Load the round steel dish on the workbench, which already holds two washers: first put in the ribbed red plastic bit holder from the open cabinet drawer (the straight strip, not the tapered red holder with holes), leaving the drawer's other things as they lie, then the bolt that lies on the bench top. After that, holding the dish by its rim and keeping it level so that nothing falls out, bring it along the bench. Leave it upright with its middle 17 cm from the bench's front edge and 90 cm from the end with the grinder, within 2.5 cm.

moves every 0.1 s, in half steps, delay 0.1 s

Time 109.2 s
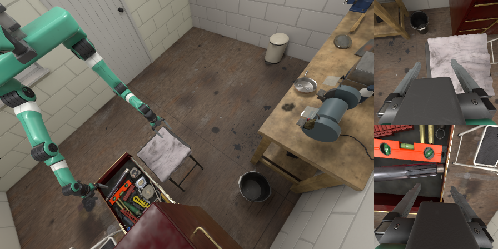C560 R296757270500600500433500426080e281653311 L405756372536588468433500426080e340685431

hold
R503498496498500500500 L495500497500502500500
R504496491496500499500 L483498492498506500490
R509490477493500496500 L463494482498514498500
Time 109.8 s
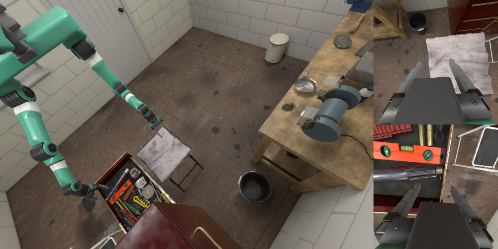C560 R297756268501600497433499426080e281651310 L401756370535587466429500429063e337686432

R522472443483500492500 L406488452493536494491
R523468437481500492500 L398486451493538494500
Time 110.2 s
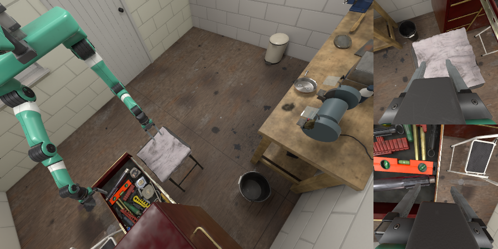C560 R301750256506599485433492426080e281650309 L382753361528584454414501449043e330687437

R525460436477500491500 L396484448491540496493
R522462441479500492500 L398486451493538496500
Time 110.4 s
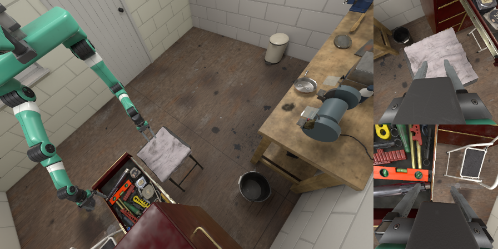C560 R303748252508598480433490427080e282647308 L375752357525583450410501457037e328687439

R521464447483500492500 L405486454493536496497
R516472460487500495500 L424490462495530497500
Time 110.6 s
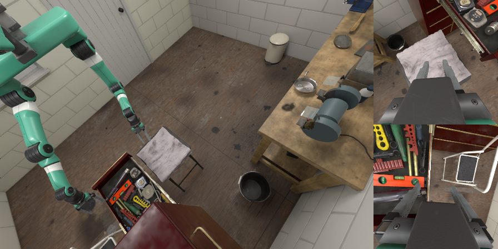C560 R305744247510596473433487427080e282646307 L366750353520582446405502468033e327688440

R512480472489500496500 L446492475496522497500
R508488483 L471496484498512500500
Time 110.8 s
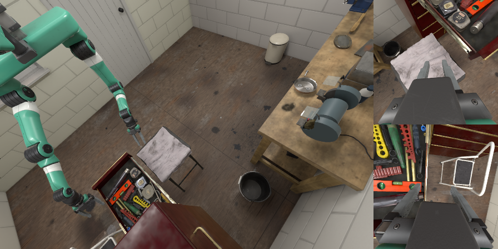C560 R306742243511595470432485428080e282645307 L359750349516580443403503476033e326688440

L487498493
hold
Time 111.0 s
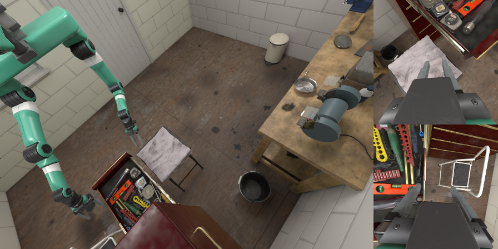C560 R307740242512594468432484428080e282645307 L356749348514580442402503480033e326688440

hold
hold
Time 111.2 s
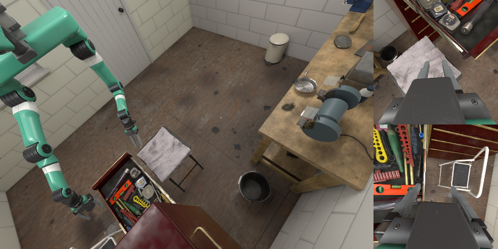C560 R307741242512594468432484428080e282645307 L356749348514580442402502480033e326688440

R500500500 B502501497
B508502488
B515504475
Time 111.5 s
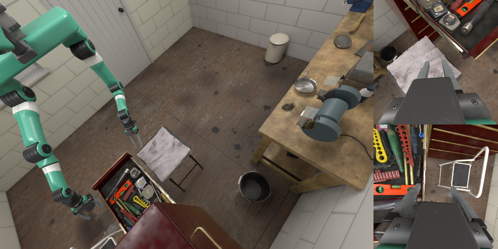C560 R306741241512594468431484429080e282645306 L356749347513580442402502481033e328688439

B523505461
B531507449
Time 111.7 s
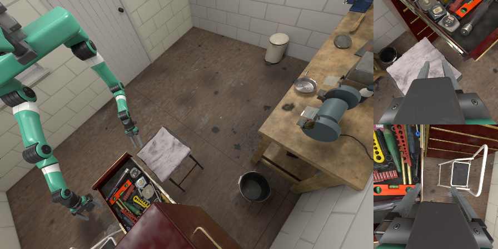C560 R303741239511594467429484432080e281645305 L357749343511580441401502484033e333688435

B537508440
B542509432
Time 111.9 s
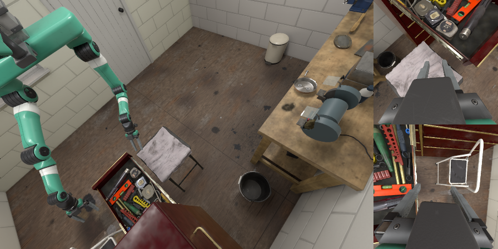C560 R296741235508594466424484437080e279645302 L358749335507580440400502492033e342688427

B546509425
B549509421
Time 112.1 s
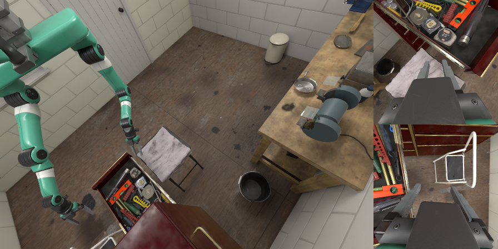C560 R286741231505594466418484445080e276645299 L358749324501580440400502502033e352688417

B549509419
B549509420
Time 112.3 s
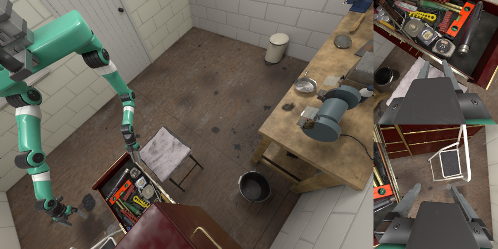C560 R275741227501594465412484455080e272645297 L357749311494580440401503514033e362688405

B547509422
B545509427
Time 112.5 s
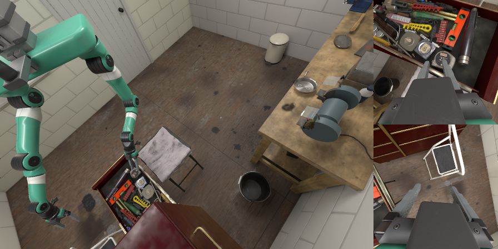C560 R260741225496594465407484468080e269645294 L354749296485580442404503528033e370688391

B540508434
B535507443
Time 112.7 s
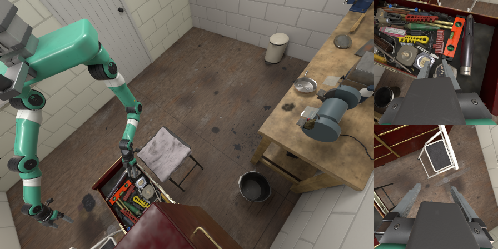C560 R252741225493594466404484475080e265645293 L351749289481580443406502535033e376688379

B528506453
B521505465
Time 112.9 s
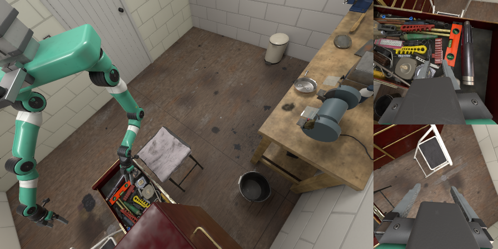C560 R244740225491594467403484483080e262645292 L347749281476580445409502542033e379688370

B513503478
B506501491
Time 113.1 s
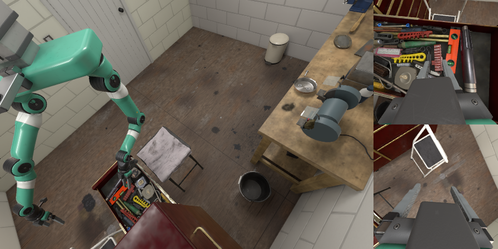C560 R239740225489594467402484488080e261645291 L345749276474580446412502547033e380688365

hold
hold
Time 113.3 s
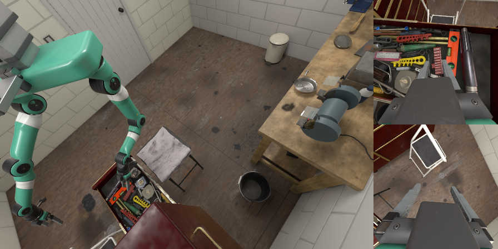C560 R238740225489594467402484489080e261645291 L344749275473580446412502547033e380688365

hold
hold
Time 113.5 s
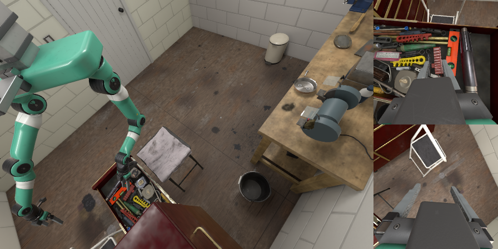C560 R238741225489594467402484488080e261645291 L345749276473580446412502547033e380688365

L495508493504500499500
L489520483509500496500
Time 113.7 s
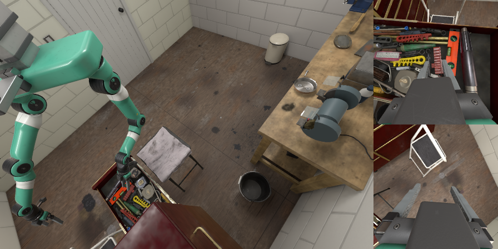C560 R239741225489594467402484488080e261645291 L344750275474581447412502547033e380688365

L478538469518498493500
L471550460524498491500
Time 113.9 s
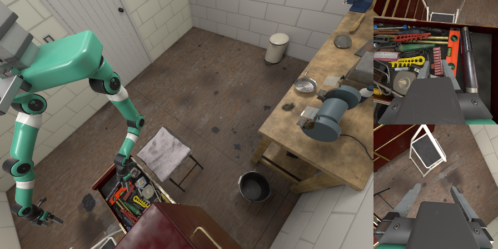C560 R238741225489594467402484488080e261645291 L342754272476584452412501547033e378687359

L470556457526498491500
L475554464522498492500
